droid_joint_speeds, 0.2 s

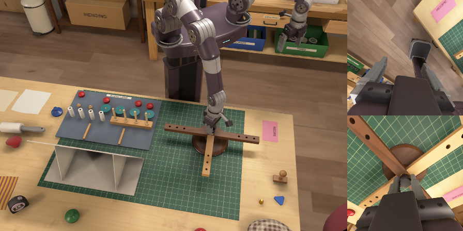R joints -7 35 58 64 0 23 160, 440 -145 106, -1 0 -100, -45 89 0, 31. L joints 35 12 11 132 0 25 -35, 285 345 313, 0 0 -100, 0 -100 0, 94. Torso joints 940. Base. Camera 1168 -665 1311, -57 25 -78, 42 91 -1

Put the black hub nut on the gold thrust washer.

[0.00, -0.01, 0.01, 0.01, -0.01, 0.00, 0.00, 0.51, 0.00, -0.01, 0.00, 0.02, 0.00, -0.01, 0.00, 0.00, 0.000, 0.000, 0.000, 0.00]
